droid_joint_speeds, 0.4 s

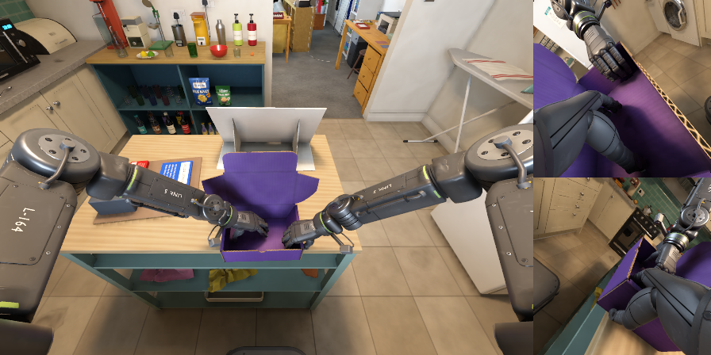R joints 96 31 -146 102 0 12 67, 410 -92 883, 0 6 -100, -1 100 6, 24, tips 16 26 104, 19 62 105, 4 62 104, -11 62 101, -23 72 92. L joints 92 25 -140 96 -41 4 121, 450 53 873, 1 -2 -100, -20 98 -2, 81, tips 13 9 103, 18 -89 104, 4 -90 105, -11 -90 102, -23 -88 86. Torso joints 822. Base. Head 0 47. Camera 130 2 1493, 68 0 -73, 0 -100 0

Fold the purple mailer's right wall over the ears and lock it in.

[0.00, 0.00, 0.00, 0.01, 0.00, -0.01, 0.00, 0.58, -0.002, -0.025, 0.000, -0.002, 0.015, 0.001, 0.000, 0.015, 0.000, 0.000, 0.014, 0.000, 0.000, 0.011, -0.003, 0.01, 0.00, -0.01, 0.01, 0.00, -0.01, 0.00, 0.12, 0.000, 0.000, 0.000, 0.000, 0.000, 0.000, 0.000, 0.000, 0.000, 0.000, 0.000, 0.000, 0.000, 0.000, 0.000, 0.000, 0.000, 0.000, 0.000, 0.00, 0.00]
